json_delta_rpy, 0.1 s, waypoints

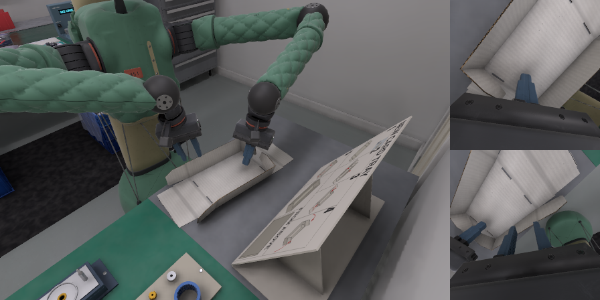R 640 -91 87, 9 23 -97, -49 -84 -24, 35. L 715 59 28, -1 -24 -97, -88 -46 12, 0. Base. Camera 1145 -351 585, -60 46 -66, 62 79 -2

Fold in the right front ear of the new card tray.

{"right": {"position": {"x": -26.3, "y": -17.5, "z": -10.0}, "rotation": {"roll": -1.7, "pitch": 1.3, "yaw": -4.8}}, "left": {"position": {"x": 0.0, "y": 0.0, "z": -16.0}, "rotation": {"roll": -0.6, "pitch": -0.3, "yaw": 0.0}}}
